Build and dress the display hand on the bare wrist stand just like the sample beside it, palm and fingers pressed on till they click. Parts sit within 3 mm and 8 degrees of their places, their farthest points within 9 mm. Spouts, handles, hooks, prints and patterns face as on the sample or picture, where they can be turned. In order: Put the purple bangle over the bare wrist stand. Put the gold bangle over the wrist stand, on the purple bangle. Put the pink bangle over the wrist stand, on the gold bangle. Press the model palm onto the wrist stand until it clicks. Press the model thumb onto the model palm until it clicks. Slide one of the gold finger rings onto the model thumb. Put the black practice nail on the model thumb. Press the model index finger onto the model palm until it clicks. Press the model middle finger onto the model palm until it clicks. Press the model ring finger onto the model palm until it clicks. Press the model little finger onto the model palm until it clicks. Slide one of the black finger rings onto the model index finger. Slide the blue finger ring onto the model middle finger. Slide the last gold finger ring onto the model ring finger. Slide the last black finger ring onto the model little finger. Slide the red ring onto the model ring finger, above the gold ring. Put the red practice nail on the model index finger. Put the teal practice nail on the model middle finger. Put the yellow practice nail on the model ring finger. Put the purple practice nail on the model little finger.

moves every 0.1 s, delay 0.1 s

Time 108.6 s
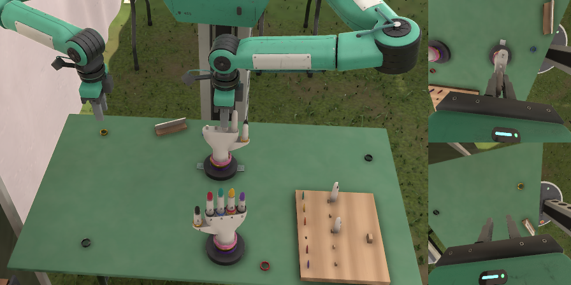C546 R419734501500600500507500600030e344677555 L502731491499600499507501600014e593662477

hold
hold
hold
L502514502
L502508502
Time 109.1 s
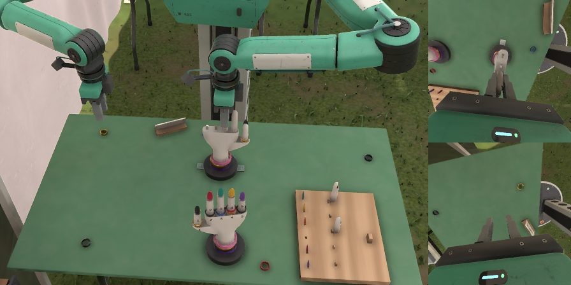C546 R419734500500600500507500600030e344677555 L502731491499600499507501600014e593662477

L502504502
L501500502
L501498502
L501497502
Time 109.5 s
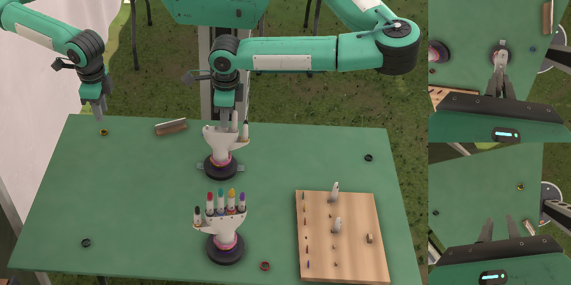C546 R419734500500600500507500600030e344677555 L502731491499600500507500600014e593662477

hold
hold
L501497502500500499514
hold
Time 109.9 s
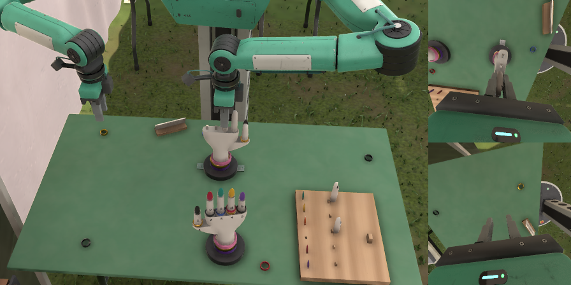C546 R419734500500600500507500600030e343676556 L502731491500600500507500600024e593662477

L501497501
hold
L501494500
L501484500
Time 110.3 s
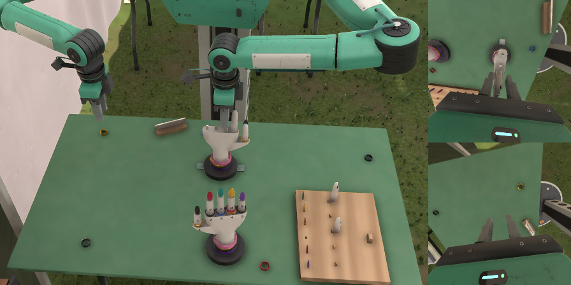C546 R419734500500600500507500600030e344676555 L502729491500600500507500600028e593661477

L500473501
L500464501
L501463501e503477502
L503469500500501500500
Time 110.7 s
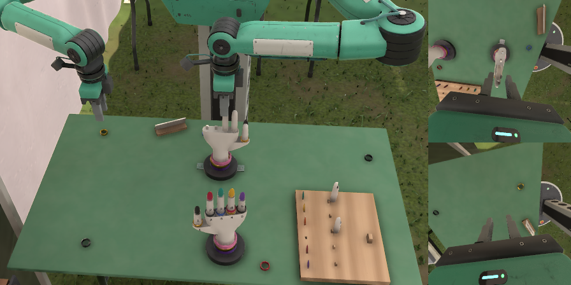C546 R419734500500600500507500600030e344677555 L502716491500600500507500600028e593653477

L510480497500507500500
L521491491500515500500
L533501486500523500504
L542509482500530500500
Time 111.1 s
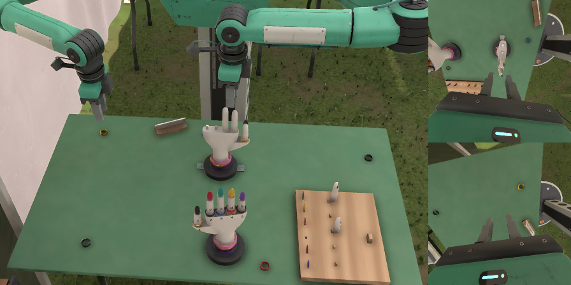C546 R419734500500600500507500600030e343677555 L510711487500600500528500596029e603651482

L546514481500533500500
L547517480500534500500e540509526
L547519480500535499500
L546520480500535499500
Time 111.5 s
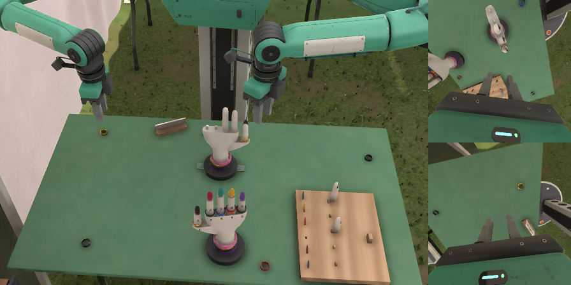C546 R419734500500600500507500600030e344677555 L530718478500600500571500570032e621656493

L545521481500534500500
L545521481500534500500
L545523481500533499500
L544523481500533499500
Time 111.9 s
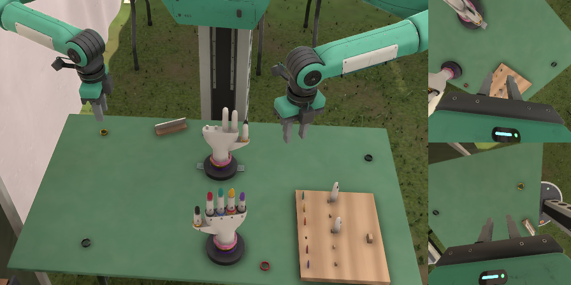C546 R419734500500600500507500600030e344677555 L549728468500600500596500527032e634660505

L543525482500533499500e517503520
L542526482499532500500
L537526484499528500500
L530526488500523499500
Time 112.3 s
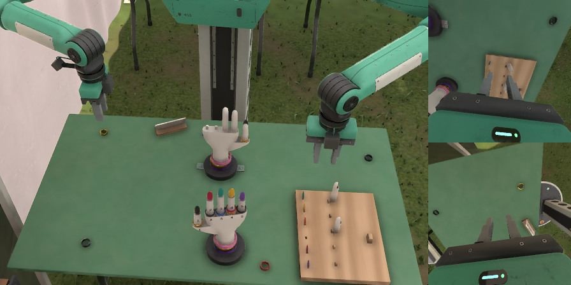C546 R419734500500600500507500600030e344676555 L567739460499600500598501481032e640663513

L520523492500516499500
L510519496500508500500
L503512500500503500500
L500506501
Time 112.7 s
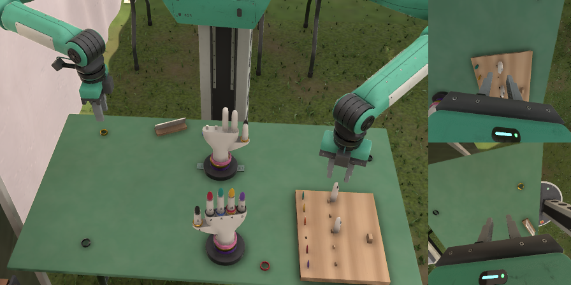C546 R419734500500600500507500600030e344676555 L572748457500600501594500466032e641665514

L499502501499500500500
hold
L500499501
hold
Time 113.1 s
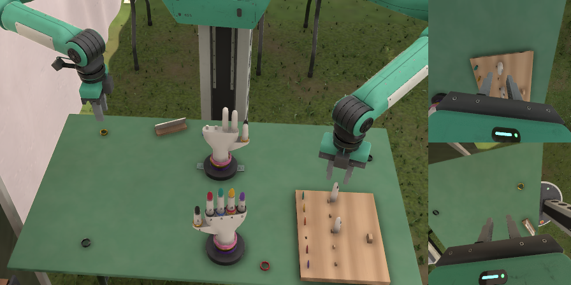C546 R419734500500600500507500600030e344676555 L572749457500600500594500466032e641665514

hold
hold
hold
L499499501
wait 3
L501509502500502500500
L502519503500504500500
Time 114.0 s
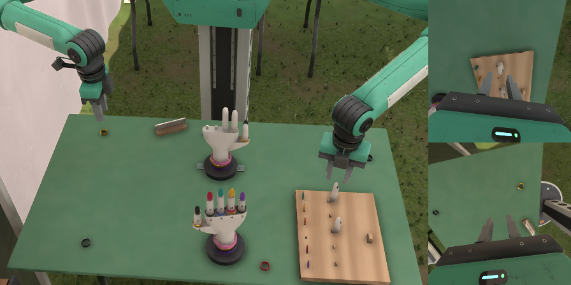C546 R419734500500600500507500600030e344676555 L572749457500600500594500466032e641666513

L502527503
L500530502500501500500
L500525502
L500517501
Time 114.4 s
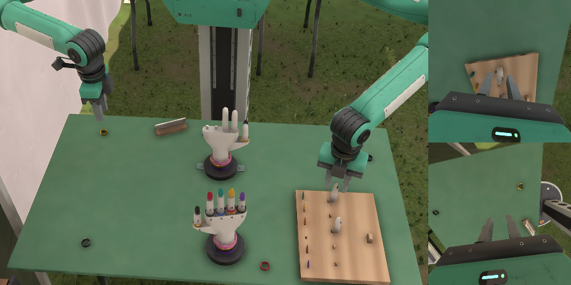C546 R419734500500600500507500600030e344676555 L572761458500600500593500463032e639670512

L500508501
hold
hold
L500499501500500500468
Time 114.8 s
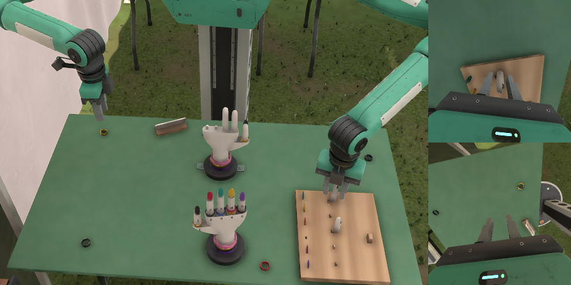C546 R419734500500600500507500600030e344676555 L572765458500600500593500463032e638671511

hold
hold
hold
hold
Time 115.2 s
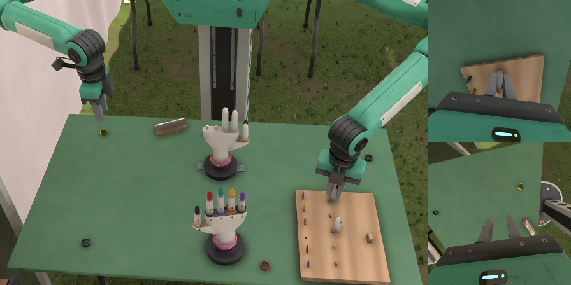C546 R419734500500600500507500600030e344676555 L572765458500600500593500463014e638671511

hold
L500491500e500495499
L498481501e501492500
L492472504500494500500e501491500
L484466508500488500500e500489498
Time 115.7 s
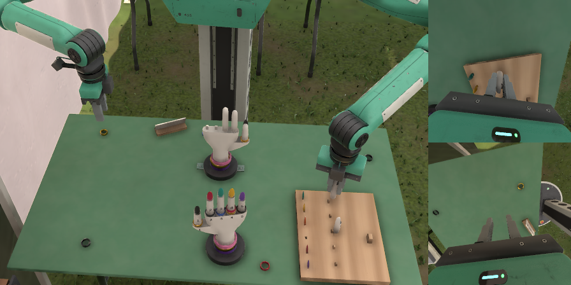C546 R419734500500600500507500600030e344676555 L571758458500600500594500466014e639668512

L475462511500483500500e497489494
L469460513500479500500e494492491
L466461514500477500500e490493487
L465463515500476500500e489492485
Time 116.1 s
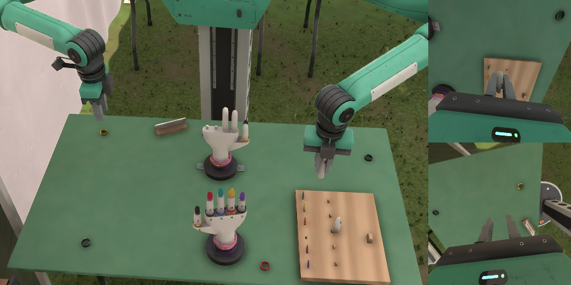C546 R419734500500600500507500600030e344677555 L559741464500600500600500495014e637664509

L463465515500475500500e485491481
L462466516500474500500
L461467516500473501500
L460468517500472501500
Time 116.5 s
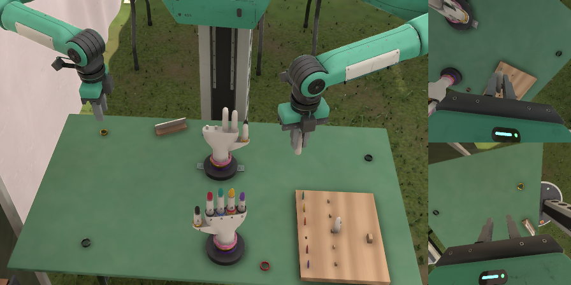C546 R419734500500600500507500600030e344676555 L543726471500600500594500533014e630660501

L460470517500471500500
L459472518500471500500e470485474
L457473518500470501500
L457474519500469501500
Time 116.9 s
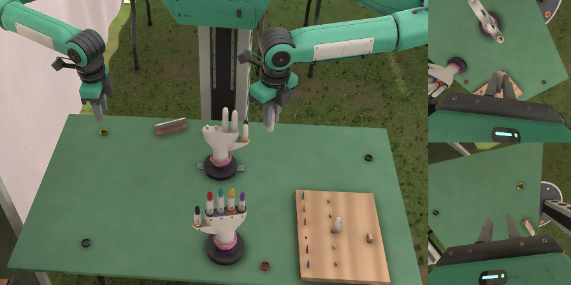C546 R419734500500600500507500600030e344677555 L525714478500600500571500570014e617654490

L456477519500469501500
L456480519500469501500
L457485519500469500500
L460490518500471500500e458488482
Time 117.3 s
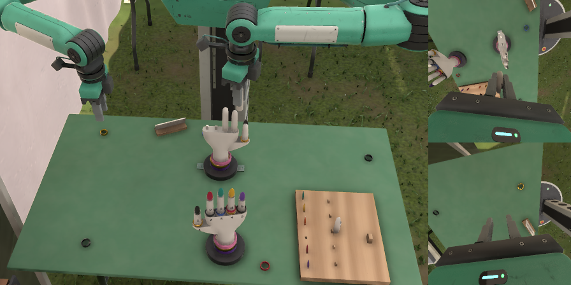C546 R419734500500600500507500600030e344677555 L506706487500600500532500595014e599649480

L469499514500477501500
L479508510500484501500
L490520506500492501500
L498530503500497500500
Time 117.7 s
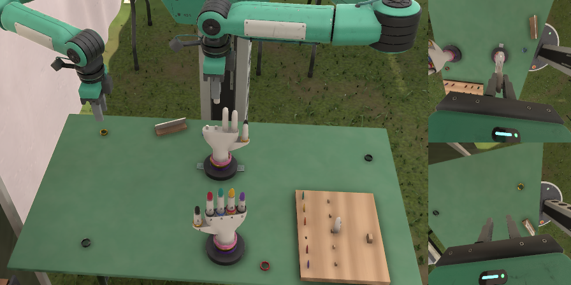C546 R419734500500600500507500600030e344676555 L496709491500600500507500600014e587649476

L502535501
L502534501
L501527501
L501519501
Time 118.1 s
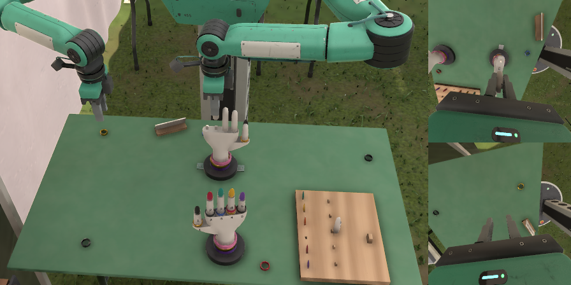C546 R419734500500600500507500600030e344676555 L496723491500600500506500600014e586658475

L501510501
L501504501
hold
hold
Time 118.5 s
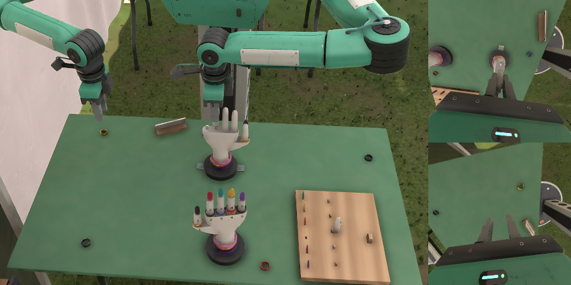C546 R419734500500600500507500600030e344676555 L496727491500600500506500600014e586660475

hold
hold
hold
L502499501
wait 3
L502502501
L502504501500501500500e501501500
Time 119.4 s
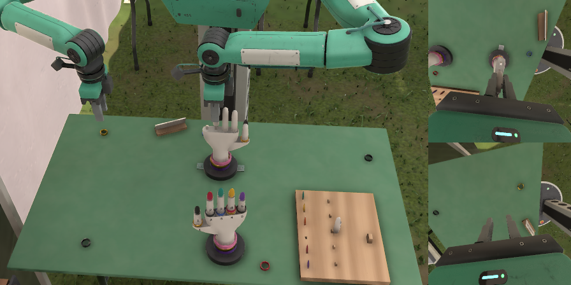C546 R419734500500600500507500600030e344676555 L496727491500600500506500600014e587660475

L502505501
L501504501
L501504501
hold
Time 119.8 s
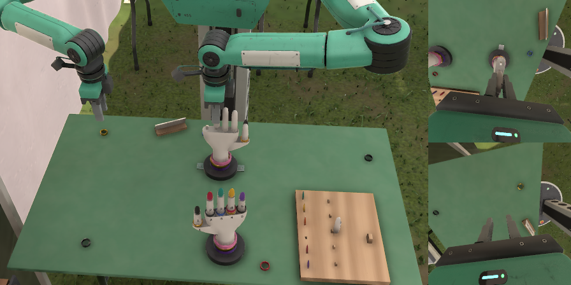C546 R419734500500600500507500600030e344676555 L496728491500600500507500600014e587660475

hold
L501499501
L501495501
hold
L500497501
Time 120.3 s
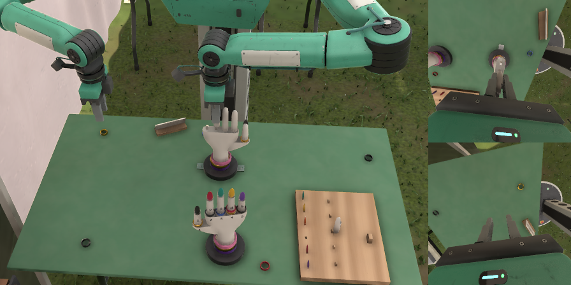C546 R419734500500600500507500600030e344677555 L496727491500600500507500600014e587659475

hold
L501499501
hold
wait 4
L501501501
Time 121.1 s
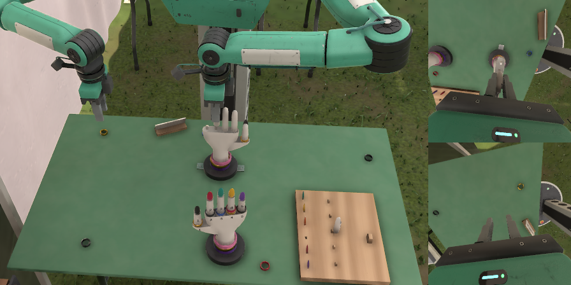C546 R419734500500600500507500600030e344676555 L496727491500600500507500600014e587659475

L500503501
L500505501
L501505501
hold
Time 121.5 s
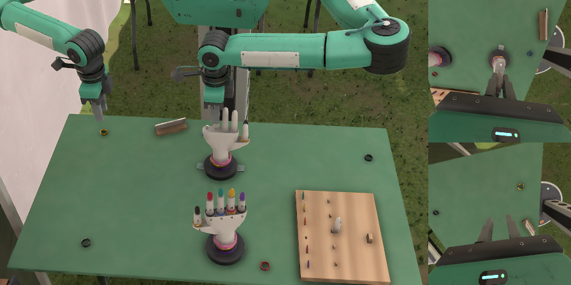C546 R419734500500600500507500600030e344676555 L496728491500600500507500600014e586660475

hold
L501500502500501500500
hold
L501501502500500500500
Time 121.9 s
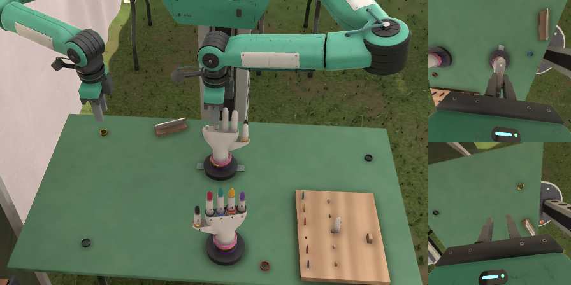C546 R419734500500600500507500600030e344676555 L496729491500600500508500600014e586660475

L501507501
L501513501
L502516501
L502520501
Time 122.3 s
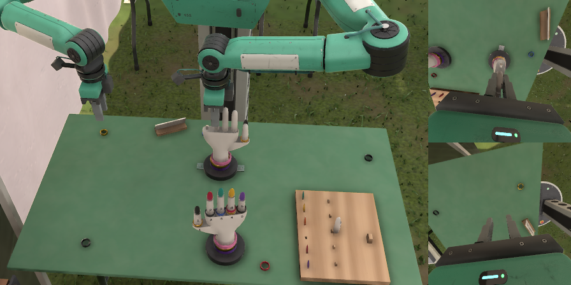C546 R419734500500600500507500600030e344676555 L496731491500600499508501600014e586662475

L502522501
L502520501
L502511501e498504500
L502503501e499499500
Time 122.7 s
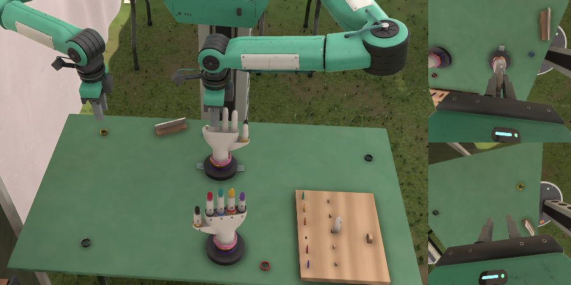C546 R419734500500600500507500600030e344677555 L496731491500600499508501600014e586662475

L502499502e500499500
L502497502e498499500
Le499496499
hold
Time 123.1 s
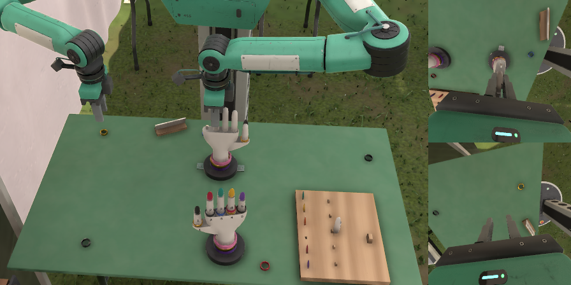C546 R419734500500600500507500600030e343677555 L496731491499600500508500600014e587661475

hold
hold
L501497501500500500514
hold
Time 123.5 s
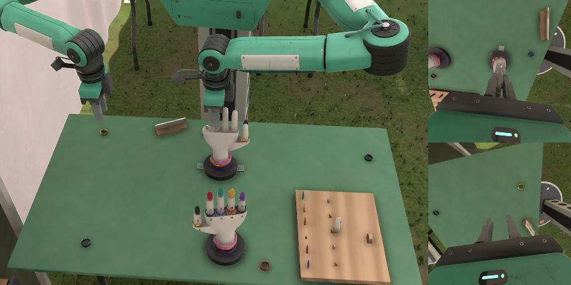C546 R419734500500600500507500600030e343677555 L496731491499600500508500600024e587661475

hold
hold
L501498501
L501489501
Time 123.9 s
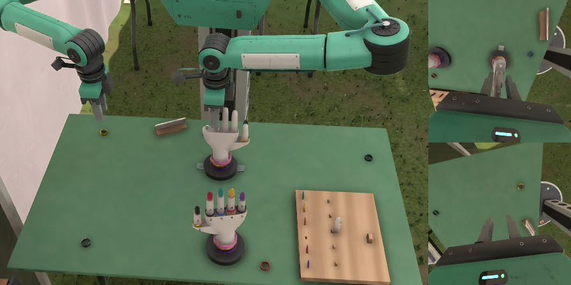C546 R419734500500600500507500600030e343677555 L496730491500600500508500600028e587660475

L501478501
L501468501
L501462501
L502466500
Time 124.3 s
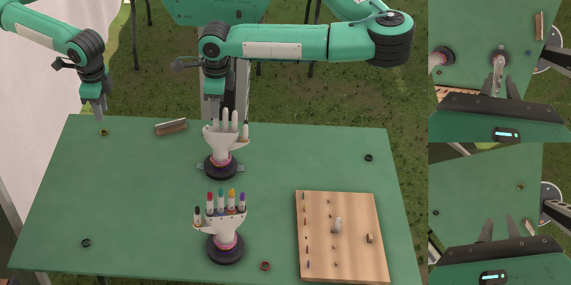C546 R419734500500600500507500600030e343677555 L496717491500600500508500600028e588653475

L504474498500502500500
L513485492500506500500
L521494486500511500504
L529501481500515500500
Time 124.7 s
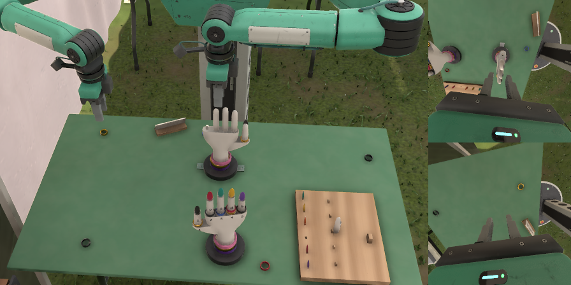C546 R419734500500600500507500600030e343677555 L501710488500600500517500599031e594650478

L533506478500517499500e532503513
L534509477500518499500
L534510476500518500500
L534512476500518500500
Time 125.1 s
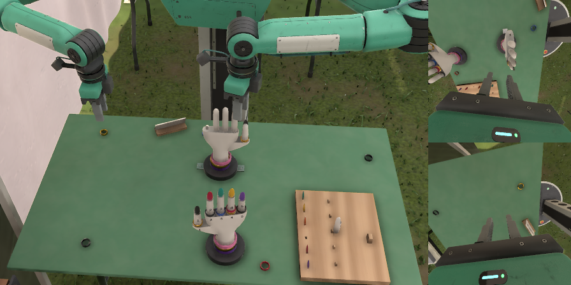C546 R419734500500600500507500600030e343677555 L515714477500600500542500591032e608653484

L534512477499518500500
L534513477499518500500
L533513477500518499500
L533514477500518499500
